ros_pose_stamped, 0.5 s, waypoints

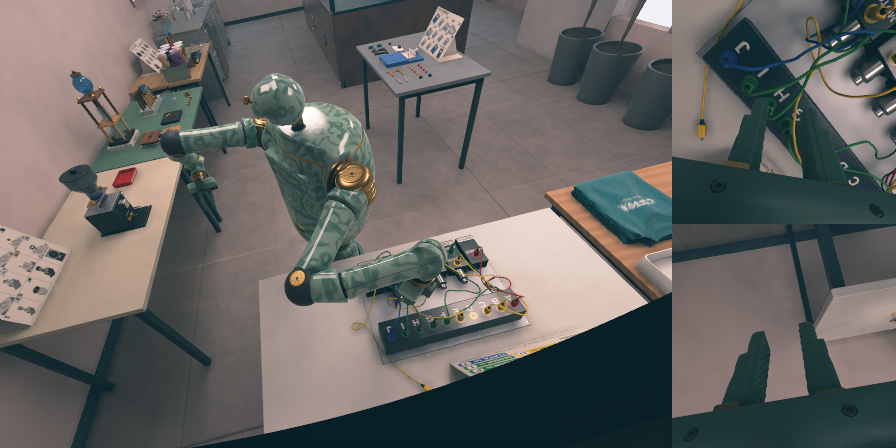R 347 -405 150, 28 71 -65, -93 37 1, 26. L 111 497 216, 1 -14 -99, -99 -16 2, 26. Base. Camera 467 736 985, -37 -57 -73, -75 65 -13
right_pose: {position: {x: 0.3475, y: -0.4050, z: 0.1504}, orientation: {x: -0.510, y: 0.752, z: 0.237, w: 0.344}}
right_gripper: {position: 0.0258}
left_pose: {position: {x: 0.1107, y: 0.4972, z: 0.2156}, orientation: {x: 0.760, y: -0.646, z: 0.048, w: 0.052}}
left_gripper: {position: 0.0258}
base: {forward: 0.0000, left: 0.0000, turn_left: 0.000}

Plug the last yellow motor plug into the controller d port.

right_pose: {position: {x: 0.3474, y: -0.4049, z: 0.1507}, orientation: {x: -0.510, y: 0.752, z: 0.237, w: 0.344}}
left_pose: {position: {x: 0.1838, y: 0.5739, z: 0.1585}, orientation: {x: 0.774, y: -0.602, z: -0.157, w: -0.118}}
